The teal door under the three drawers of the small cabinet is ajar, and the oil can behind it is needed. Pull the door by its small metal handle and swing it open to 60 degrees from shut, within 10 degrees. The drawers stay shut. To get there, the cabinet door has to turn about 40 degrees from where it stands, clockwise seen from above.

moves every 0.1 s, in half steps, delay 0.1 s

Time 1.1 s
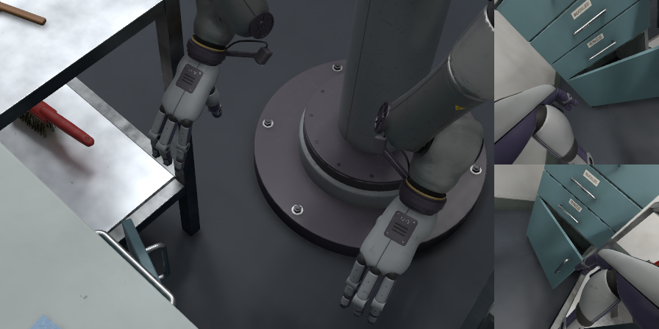C557 R479788454500600500444500417106t516488636i528615637m506616638r482616634 L548779385499600499556501583105t517512636i528385637m506384638r482384634

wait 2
Rr501490502
Rr504459498
Rr506431479
Rr505430459
Rr503457463
Rr501481473
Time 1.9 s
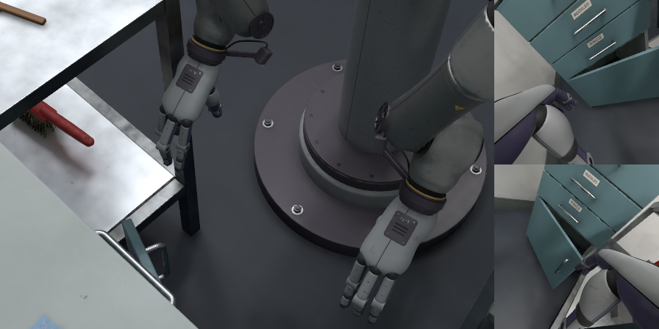C557 R479788454500600500444500417106t516488636i528615637m505616638r488550618 L548779385499600499556501583105t517512636i528385637m505384638r482384634

Rr500494487
Rr500497492
R507502492500498500500t500506501i499494501m500494500
R517504478501492503500t500511501i499489501m500488500
R526510459503486506500t500512501i499488500m500488500
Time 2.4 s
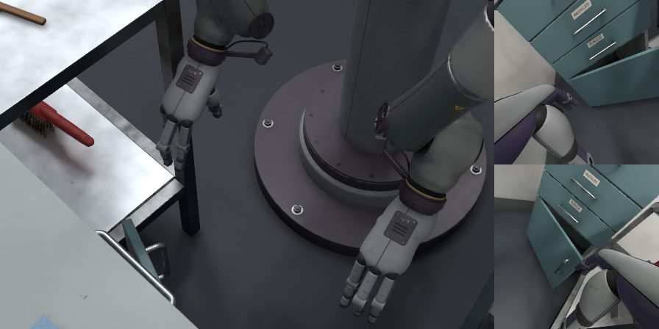C557 R480788454500600500445500417106t517489636i528614638m505615638r489531589 L548779385499600499556501583105t517512636i528385637m506384638r482384634

R535514444504480509500t500512500i499490500m500488500
R535516435504474509500t500511500i499490500m500488500
R530516432504468509500t500512500i499489500m500488500
R519518439505468512500t500512500i499490500m500488500
R509518445505468512500t500511500i499490500m500488500
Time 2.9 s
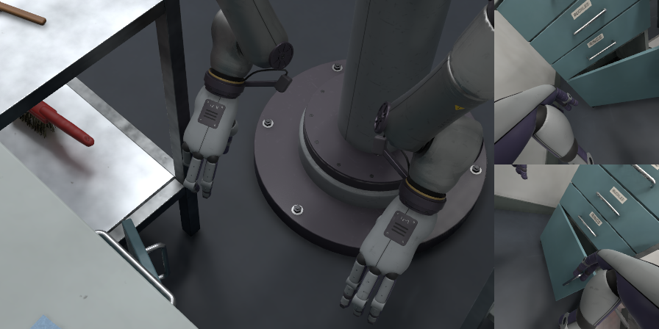C557 R488792439492600503464500407071t517507637i527595638m505595638r489531588 L548779385499600499556501583105t517512636i528385637m506384638r482384634

R497518452505468512500t500510500i499489500m500488500
R489518459505468512500t500509500i499489500m500495500
R483518465505468512500t500502500i499494500m500495500
R479518472503468511500t500503500i500496500
R476518477503468511500t500499500m500499500
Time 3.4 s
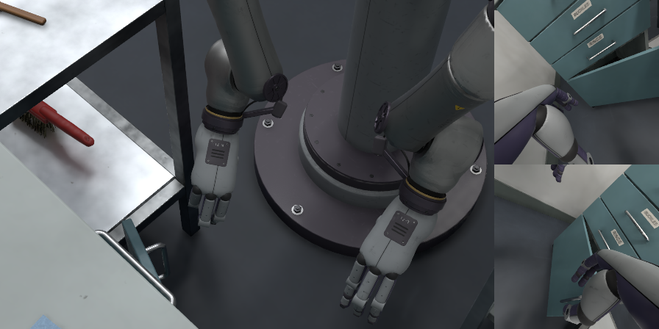C557 R486797426479598504494503400043t517522637i525580638m506582638r489531588 L548779385499600499556501583105t517512636i528385637m505384638r482384634

R473520480505466512500t500506499i500496499m500497499r500499498
R471520483505468512500t500502500i500500499m500499500r500499500
R471518486505468512500t500502500i500501500r500500501
R474520490505468512500r500500501
R475520491503468511500
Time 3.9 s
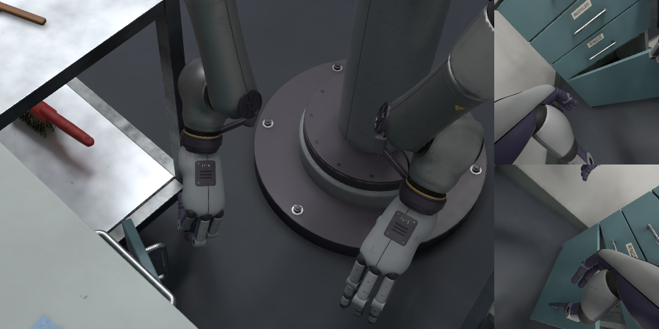C557 R478803421467595500525509404038t517524637i525578638m506578638r489530588 L548779385499600499556501583105t517512636i528385637m506384638r482384634

R479518493503470511500
R484516496504474509500
R488512497503480506500
R491510499501486505500
R497506498
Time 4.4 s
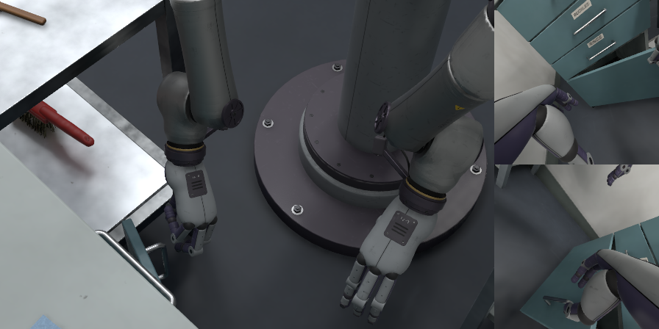C557 R473807419460591494548515414038t517524637i525579638m505579638r489530588 L548779385499600499556501583105t517512636i528385637m505384638r482384634

hold
R500500500500500500500
hold
Rt500501500i500498500m500499500
R497504498t500502500
R490514497t500508499i500495499m500496499r500500498
